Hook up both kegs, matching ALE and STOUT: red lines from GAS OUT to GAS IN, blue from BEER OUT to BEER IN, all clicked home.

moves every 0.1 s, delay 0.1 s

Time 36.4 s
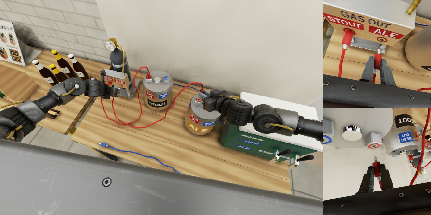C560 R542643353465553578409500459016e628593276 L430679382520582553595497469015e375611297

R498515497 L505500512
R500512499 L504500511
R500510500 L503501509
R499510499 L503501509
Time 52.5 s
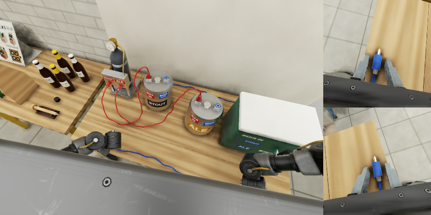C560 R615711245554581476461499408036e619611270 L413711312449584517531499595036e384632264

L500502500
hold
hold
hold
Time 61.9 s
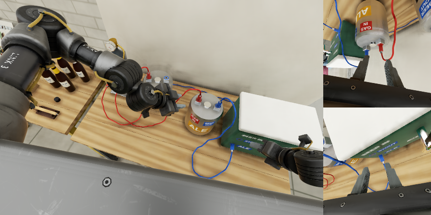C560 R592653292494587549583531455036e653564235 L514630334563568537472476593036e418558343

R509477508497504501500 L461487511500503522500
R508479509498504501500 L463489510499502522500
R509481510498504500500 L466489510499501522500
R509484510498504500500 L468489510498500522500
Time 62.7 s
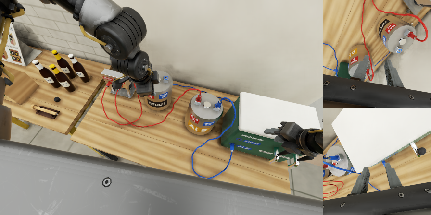C560 R599635299497590544577530444036e653553240 L486620341518593532495469595036e428519338

R520469533499511498500e494476522 L476492506496499521500
R522471535499512498500e493475523 L478493505495499521500
R523474536500512497500 L479493505495498521500
R523477537502513496500 L480493504495498520500
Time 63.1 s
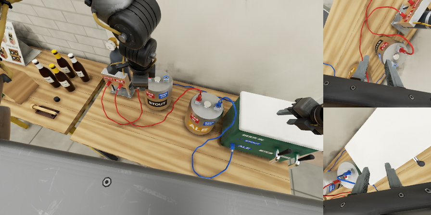C560 R608621312505590543569528433036e651543247 L476615344490596526502474597036e437510334

R523482536503514495500 L480495502494499519500
R520487529503513496500 L480496502495499516500
R515492522503510497500 L481497502496499512500
R508496512502505498500 L487499501498499507500
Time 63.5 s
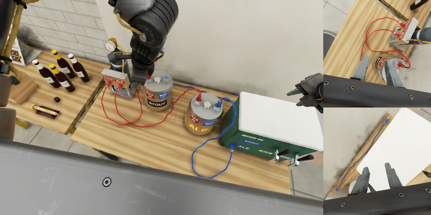C560 R617614326517588543556527422036e648538256 L468613345465592518506482598036e446509333

hold
R501501499500500499500
hold
hold
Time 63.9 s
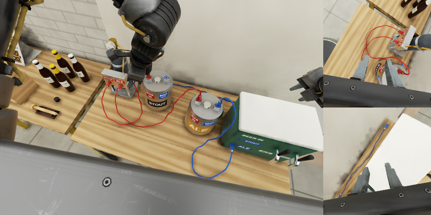C560 R619613329521587544553527420036e647537259 L465612345459590517506485599036e448510333

hold
L499501500
R499501501
hold
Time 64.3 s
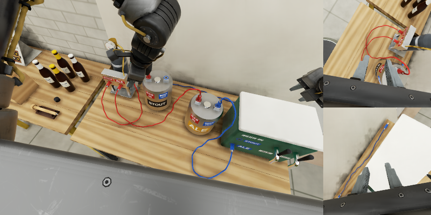C560 R619613329521587544553527420036e647537259 L465612345459590517506485599036e448510332

R500501501
hold
hold
hold
B500500496
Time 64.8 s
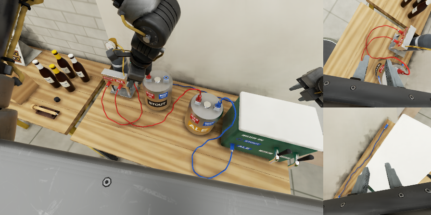C560 R619613329521587544553527420036e647537259 L464612345459590517506484599036e448510333

B500500487
B500500473
R502501498 L502501499 B500500458
B500500446
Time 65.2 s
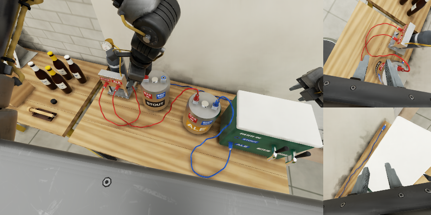C560 R620613329522587544553527420036e647537259 L465613345459590517506485599036e449510332

L503500499 B500500437
R502501498 L502500499 B500500430
B500500425
B500500425
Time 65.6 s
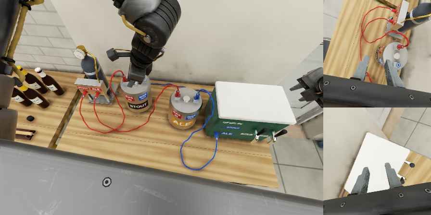C560 R620613329521587544553527420036e647537258 L465612345459590517506485599036e448510332

B500500426
L500501500 B500500431
B500500438
R499501500 L499501500 B500500448
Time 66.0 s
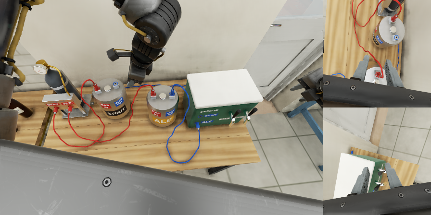C560 R620613329521587544553527420036e647538258 L465612345459590517506485599036e448510333

B500500461
R497500501 B500500474
L497501500 B500500489
R497501502 B506500502
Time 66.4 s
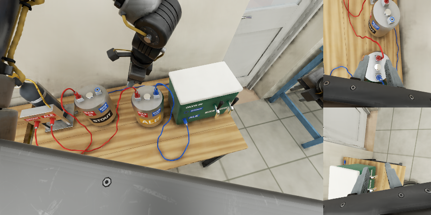C560 R619613329521587544553527420036e646538259 L465612345459590517506484599036e448510333

R498501502 L497502501 B516500515
B529501525
B541501535
R499504508 B551502542
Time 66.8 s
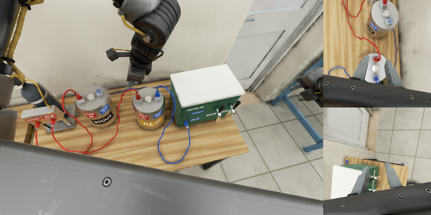C559 R619612330521587544553528420036e647538261 L464612346459590517506484598036e448510335

L499504505 B557502548
L498502502 B561503552
B563503552
B563503552
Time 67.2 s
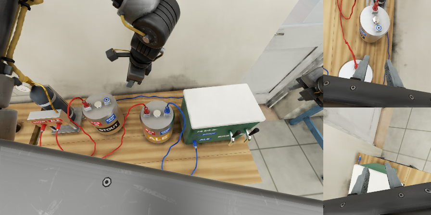C560 R619613329521587544553527420036e646537259 L464613345459590516506485599036e447510332

B558503547
B552502543
B542502534
R500499496 B531501526
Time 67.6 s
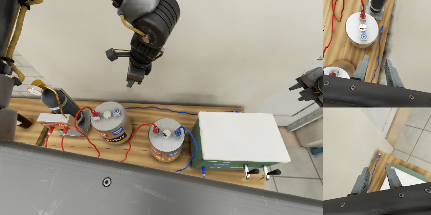C560 R619613329521588543553527420036e646537258 L464613345459590516506485599036e448510331

B518501515
R500498492 L500498494
hold
hold
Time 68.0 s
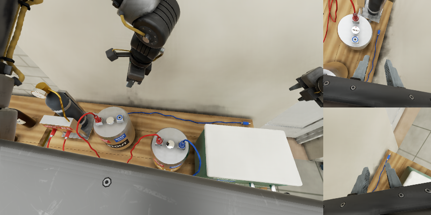C560 R619613329521588543553527420036e647537258 L464613345459590516506485599036e448510331

hold
hold
L499503503
hold
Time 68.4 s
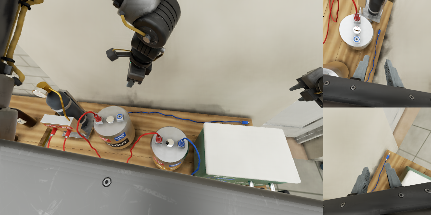C560 R619613329521587544553527420036e647538259 L464612345459590517506484599036e448510333

R500500499
hold
hold
R499513503497503500500 B500500500
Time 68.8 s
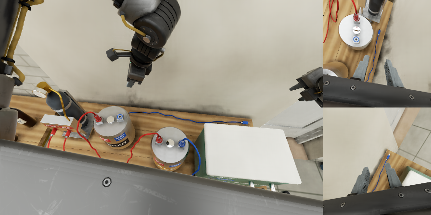C560 R619613329521587544553527420036e647538259 L465612345459590517506484599036e448510333

R498527506494506501500
R497541508493507500500
R497549509493508499500
R497553508494508498500
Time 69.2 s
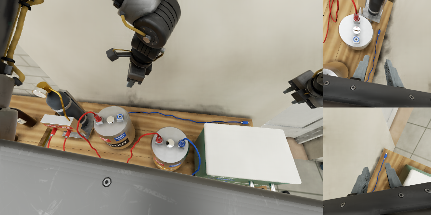C560 R619622331523590537548522415036e644540266 L465612345459590517506484599036e448510333

R497554507495508498500e481524534
R497553506496507497500e480525531
R496553505497507496540e479527530
R496553504497507496540
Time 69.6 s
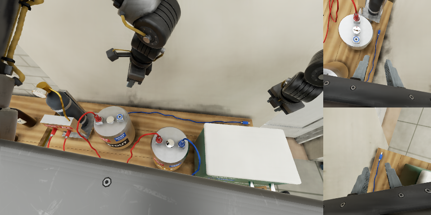C560 R618644334530592526538513409036e636551281 L464612345459590517506484599036e448510333

R496553503497508495540
R496552503497508495540
R497554501498508494540
R498553500498509493540
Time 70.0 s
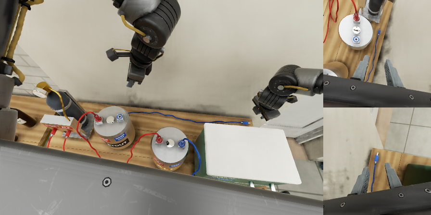C560 R616666336538591518529507404036e625565292 L465612345459590517506484599036e448510332

R499552499498510492540
R500548499499511492536e458540516
R502545498499512491500
R503535499500509493500
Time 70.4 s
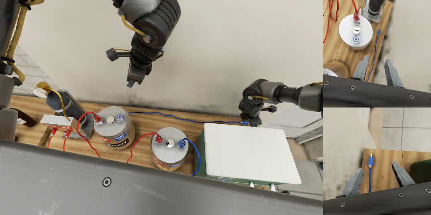C560 R616687336549587509515501401073e610582299 L464612345459590517506484599036e448510333

R504526498500506495500
R504513499
hold
hold
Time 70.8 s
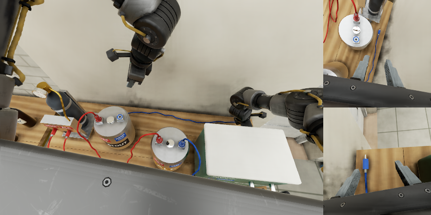C560 R618698335556583503505500400081e599593300 L465613345459590517506485599036e448510332

hold
hold
hold
hold
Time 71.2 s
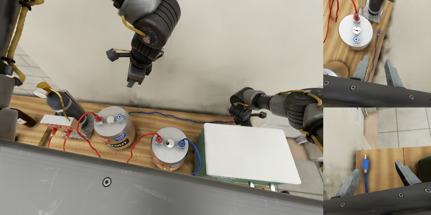C560 R618698335556583503506500400081e599593301 L465613345459590517506484599036e448510333

R503507504
R506514508
R508521510
R509524510
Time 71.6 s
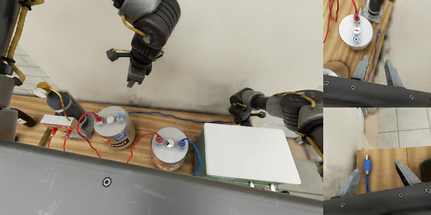C560 R619702337556583503505500400081e597595301 L464613345459590517506484599036e448510333

R508521506
R506515503
R504511502
R503509500
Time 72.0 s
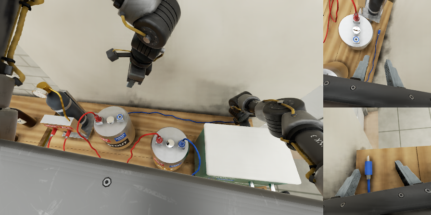C560 R623709339556583503505500400081e589603299 L465613345459590517506484599036e448510333

R501506501
R502504500
R501503500
hold
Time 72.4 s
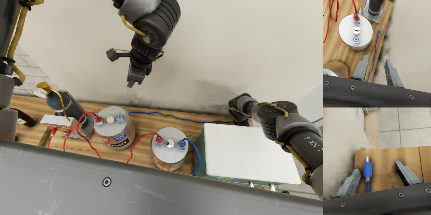C560 R623711340556583503506500400081e586606298 L465613345459590517506484599036e448510333

hold
R500502500500500500460
R500502500500500500460
R500502500500500500460
R500502500500500500460
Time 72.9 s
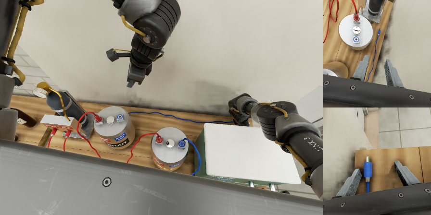C560 R623711340557582503506500400070e585607298 L465613345459590517506484599036e448510333

R501502500500500500460
R501502500500500500460
R501502500500500500466
hold
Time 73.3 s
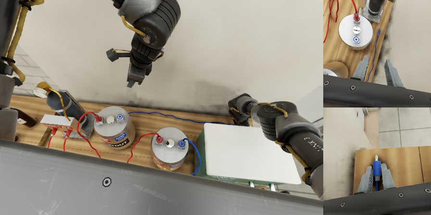C560 R623711340556582503506500400016e585607298 L465613345459590517506484599036e448510333

hold
hold
R500499499498498503500
R500497498496495506500
R501494498495491508500
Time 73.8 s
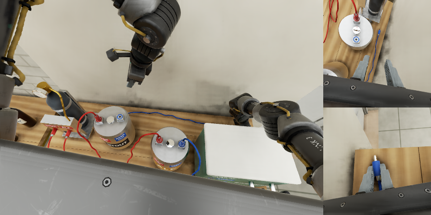C560 R623710339554584503508499400015e587606298 L465613345459590517506484599036e448510333

R500492498494488510500
R500488497493487512500
R501483495493487513500e541473494
R502474493494487513500e546466491
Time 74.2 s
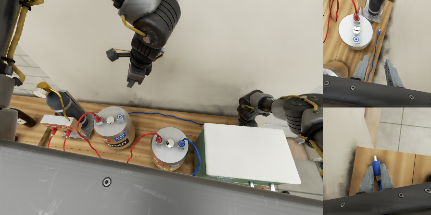C560 R623706338541591503525492403016e600597298 L464613345459590517506484599036e448510333

R504465492495488512500
R506456490497490511500
R507452489498492510500
R508450488499494508500
